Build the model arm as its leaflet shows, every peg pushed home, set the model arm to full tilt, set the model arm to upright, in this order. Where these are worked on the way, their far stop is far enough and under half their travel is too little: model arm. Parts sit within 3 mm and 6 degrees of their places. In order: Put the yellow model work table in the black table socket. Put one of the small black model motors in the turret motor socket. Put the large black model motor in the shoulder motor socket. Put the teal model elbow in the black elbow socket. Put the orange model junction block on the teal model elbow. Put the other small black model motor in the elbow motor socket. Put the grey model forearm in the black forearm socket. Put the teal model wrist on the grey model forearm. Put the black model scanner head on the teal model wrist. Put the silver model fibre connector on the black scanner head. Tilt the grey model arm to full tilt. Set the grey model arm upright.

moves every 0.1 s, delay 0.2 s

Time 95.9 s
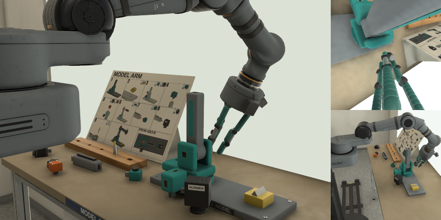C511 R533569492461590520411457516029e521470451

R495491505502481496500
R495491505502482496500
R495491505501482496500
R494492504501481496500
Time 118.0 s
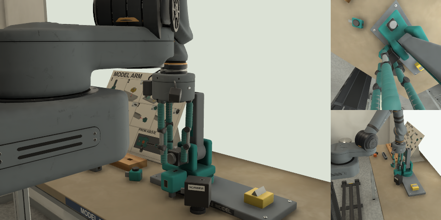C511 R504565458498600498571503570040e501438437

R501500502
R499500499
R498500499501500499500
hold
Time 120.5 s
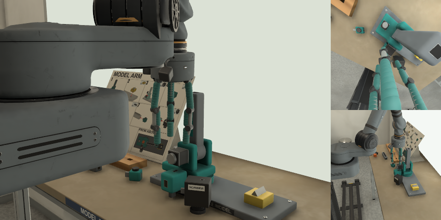C511 R503553457498600504585499552061e499429426

R497502497504518501500
R497502497504518501500
R497502497503518501500
R497502497503518501500
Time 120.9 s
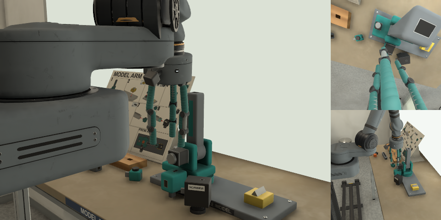C511 R502554456499599511596498527061e498427424

R497502497504518501500
R498502497504518501500
R498502496504518501500
R497503497504517500500
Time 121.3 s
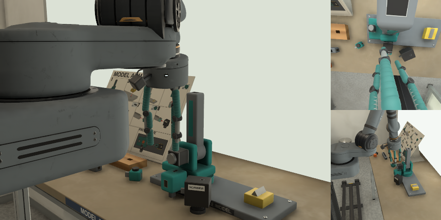C511 R500555455501599517600499499061e497427423

R497503497504517500500
R497503497504518501500
R498503497504518501500
R498503497504518501500
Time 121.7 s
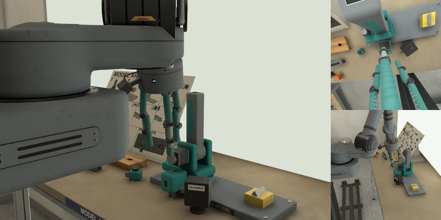C511 R499556454505597522596501473061e495428421

R497503497504518501500e493505492
R497503497504517501500
R498503496504517501500e494506490
R498503496504518501500
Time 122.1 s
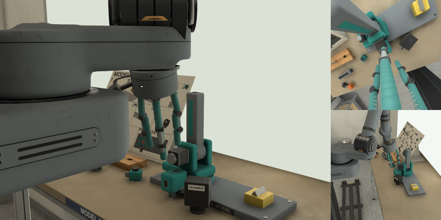C511 R498558453510596526585505448061e492430419

R497503496504518501500
R497503497504518501500
R497504497504517501500
R498504496504517500500
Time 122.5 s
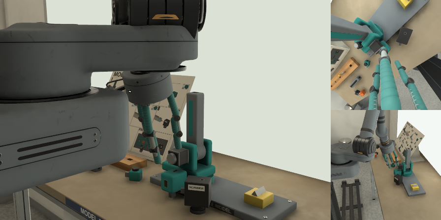C511 R496559451516595528568510427061e489432416

R498504496504518500500
R497504497504518501500e490507494
R498506498504517501500e492509495
R502512499503512501500
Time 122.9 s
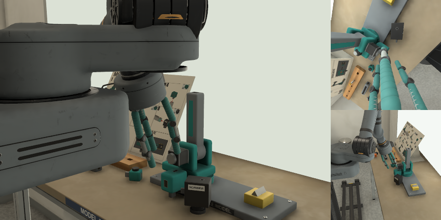C511 R495561449522593528546515412061e484434416

R504518503502508500500
R503514504
hold
hold
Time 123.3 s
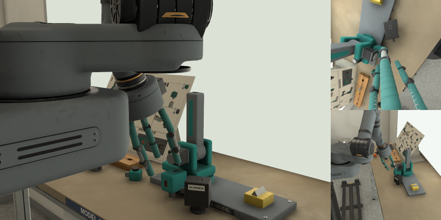C511 R496566450527592527530519407061e481440417

hold
hold
hold
R502510503500500501500
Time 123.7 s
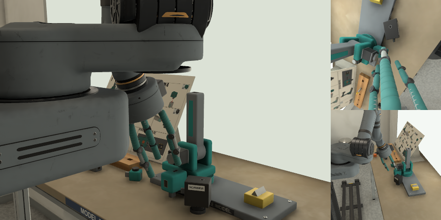C511 R496567450527592528530519407061e481441418

R505521506
R507527508
R507527509501499501500
R506525508
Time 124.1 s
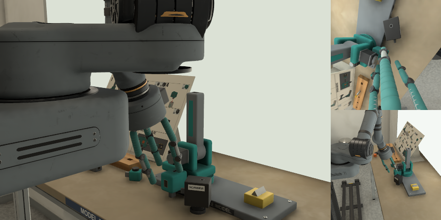C511 R497573452526593527530519406061e482446419

R506521506
R503512504
R501504502
hold
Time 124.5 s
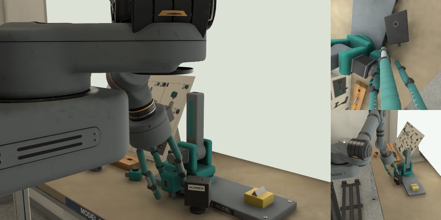C511 R500583455525593528530520407061e484456423

R500500499500500501483
R500500500
R500500501500500500500
hold
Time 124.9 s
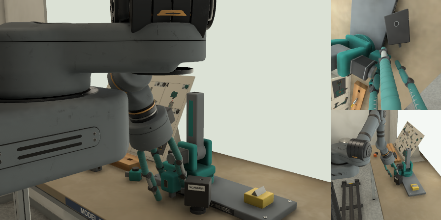C511 R500583455525593528530520407059e485457423

hold
R500500499
hold
hold
hold
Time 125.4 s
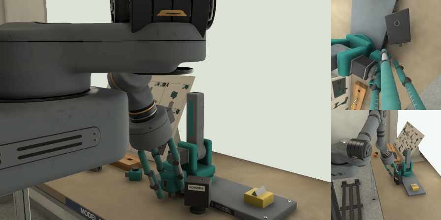C511 R500583455525593528531520407048e485457423

R492496493500496500500
R484493486500491500500
R481492480500486500500e493493471
R483493476500483500500e496493469
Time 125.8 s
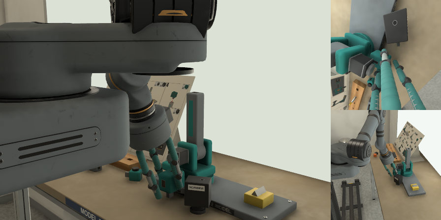C511 R498582453524593529534520408048e484457422

R486491477500481500500
R488487481500480501500e504486481
R490483485499480501500e508481485
R493478488499481501500e512476483
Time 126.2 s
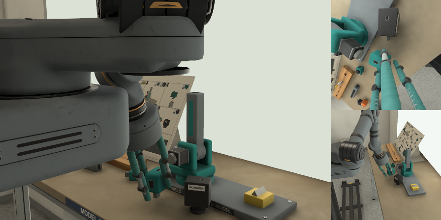C511 R491578444517592535557520420048e481453410

R496471493499481500500
R499465498500480500500
R502457506500480500500
R506454511500482500500
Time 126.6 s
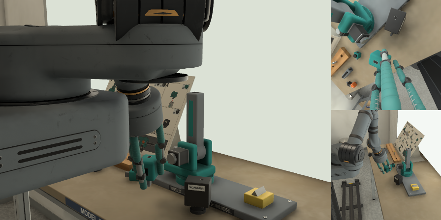C511 R489567439506592538578520440048e485443402

R508462513499485500500
R509472512500488500500
R510477511500490500500
R510478511500491500500
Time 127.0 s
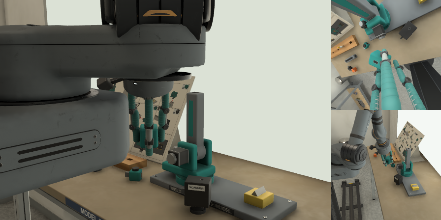C511 R491550443497592538590519462048e495429392

R507482510500492500500
R506487507499494500500
R506488505500496500500
R506489505500496500500
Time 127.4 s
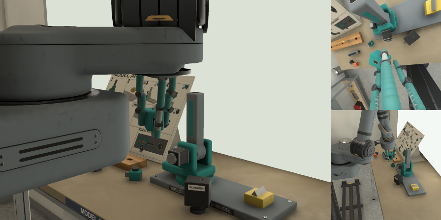C511 R495542447491592538595520474048e500422393

R506490506500495500500
R506491506499495499500
R506491505499495499500
R507490506500495499500
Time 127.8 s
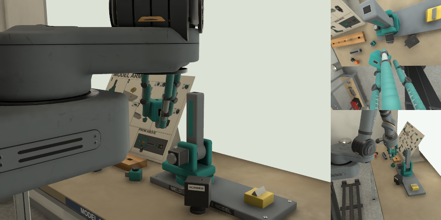C511 R498537450489592538596519480048e501419391

R513482513500491500500e505496500
R522473521500485500500
R531469525500482500500
R534469528500481500500
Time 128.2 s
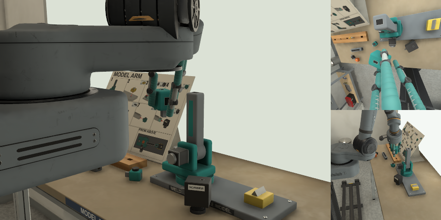C511 R502530454485592536598519492048e502418391

R533470530501482499500
R532472529501483499500
R524487521501487500500
R514507512501492500500
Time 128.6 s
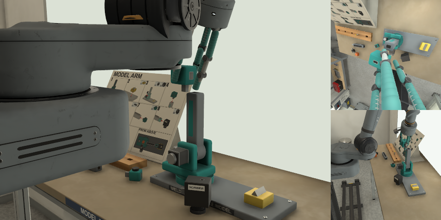C511 R517517466477593530597518518048e508420398

R505512506
R500505502
hold
R499500500
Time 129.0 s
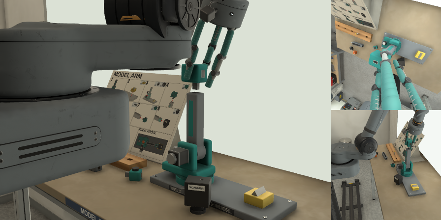C511 R523518471474593527594518528048e514424405

hold
R500503501
R500506501501500499500
R499507500
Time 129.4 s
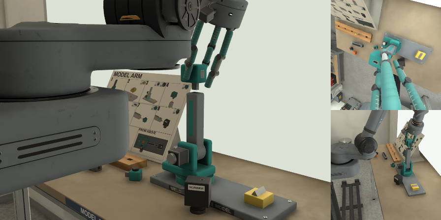C511 R522518471474593528594518528048e514424405

R500506500
R500504500
hold
hold
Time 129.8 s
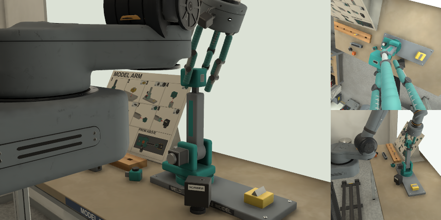C511 R522521471475593528595516528048e514424406

hold
R500505500
R500510500500500501500
R500511500
R500508500
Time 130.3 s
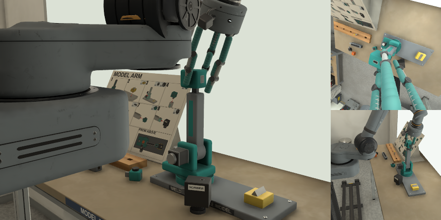C511 R522522471475593528595516528048e515425406

hold
hold
R500501500
R500499500
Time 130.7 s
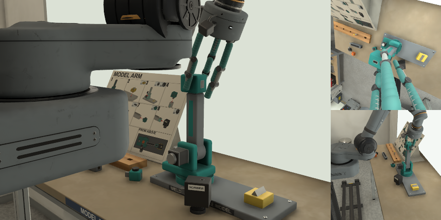C511 R522525471474592529594517528048e516425407

R500498500
hold
hold
R500499500500500500514
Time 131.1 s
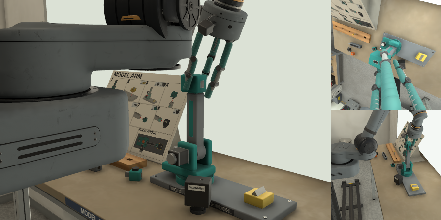C511 R522525471475593528594517528048e515425407

R500500500500500500509
hold
hold
hold
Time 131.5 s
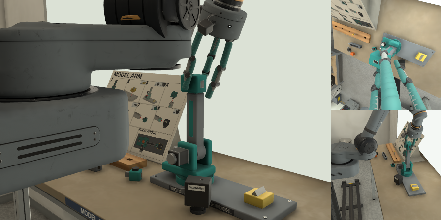C511 R522525471475593528594517528057e515425407

hold
hold
R503487496
R506473493
R500464496501498500500
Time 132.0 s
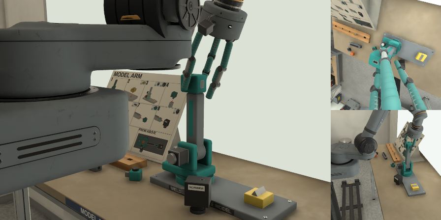C511 R522524471475593528594517528057e515425407

R489463502502495499500
R474468511503493498500
R461476515504491498495
R452487515504489497500
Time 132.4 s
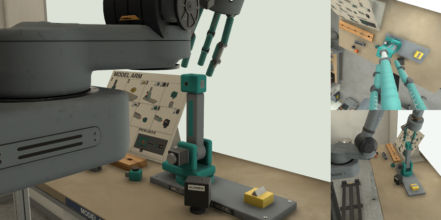C511 R520509470475592530593515532057e512421402

R449496514505489497500e481497498
R449505512505489498500
R450511508504489498500
R451517507504490498500
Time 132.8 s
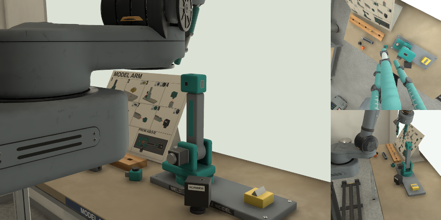C511 R499504476474591532588508547052e502419400

R452521507504491498500
R453523506505491498500
R455526504505491498500
R456528504504491498500
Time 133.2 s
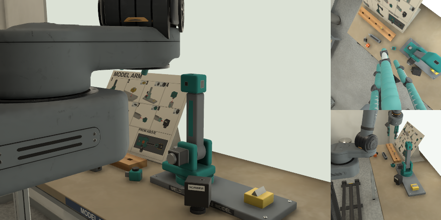C511 R478512480473590533580502560052e495418402

R457529506504491497500
R458531507504490497500
R460533507505490498500
R462535508505490498500
